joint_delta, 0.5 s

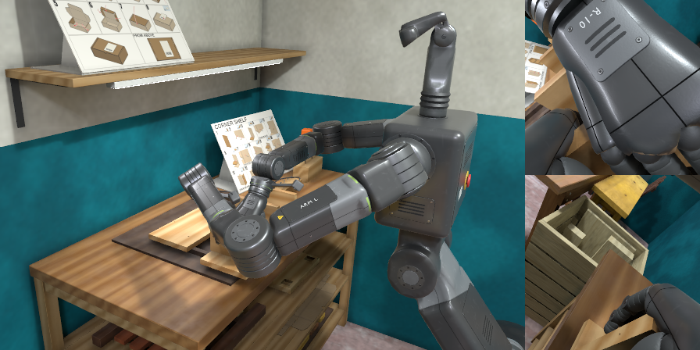R joints 79 2 -93 85 83 -48 -10, 377 186 98, 2 1 -100, -1 100 1, 35, tips 14 22 124, 21 72 125, 5 72 125, -13 72 122, -28 74 109. L joints 55 44 -54 88 95 -76 -57, 470 177 99, 2 -1 -100, -1 100 -1, 35, tips 15 -22 125, 21 -72 125, 4 -72 125, -13 -72 122, -28 -74 109. Torso joints 315. Base. Camera -175 1117 689, 46 -82 -34, -87 -50 3

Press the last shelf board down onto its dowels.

R480501491487502506487499t500500500i499499500m500500500l501500500 L486495493484494506482499t501499500i500501500m500500500r500501500l500500500 T498 B500500500
